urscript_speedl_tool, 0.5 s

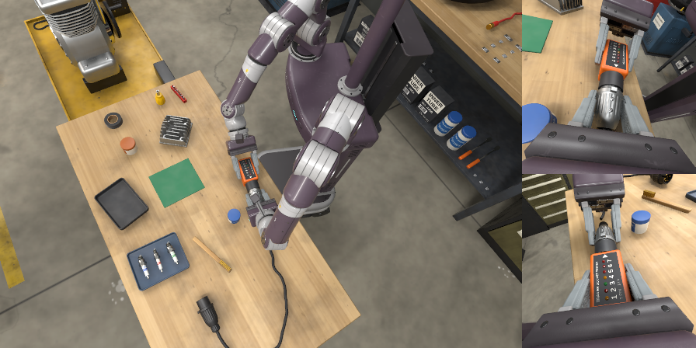R 43 1033 469, 26 57 -77, -95 0 -33, 56. L 73 1034 382, -20 60 77, 94 -10 32, 44. Base. Camera 1060, 8 91 41, 100 -9 0

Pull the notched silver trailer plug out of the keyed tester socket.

speedl(in_tool([0.000, 0.005, 0.000, -0.04, 0.00, 0.03]), a=5) # right
rq_move(130) # right
speedl(in_tool([-0.001, 0.005, -0.001, 0.09, 0.01, -0.07]), a=5) # left
rq_move(162) # left
set_base([0.000, 0.000, 0.000])
